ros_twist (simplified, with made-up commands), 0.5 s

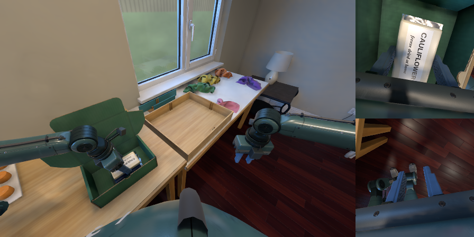R 401 -233 72, 0 -1 -100, 0 -100 1, 34. L 357 248 48, 18 -20 -96, -70 -71 1, 69. Base. Camera 113 7 526, 75 6 -66, 8 -100 0

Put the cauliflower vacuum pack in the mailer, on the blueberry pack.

right_twist: {linear: {x: 0.000, y: 0.000, z: 0.000}, angular: {x: 0.00, y: 0.00, z: 0.00}}
right_gripper: {position: 0.034}
left_twist: {linear: {x: 0.000, y: 0.000, z: -0.021}, angular: {x: 0.00, y: 0.00, z: 0.02}}
left_gripper: {position: 0.084}
cmd_vel: {linear: {x: 0.000, y: 0.000}, angular: {z: 0.000}}
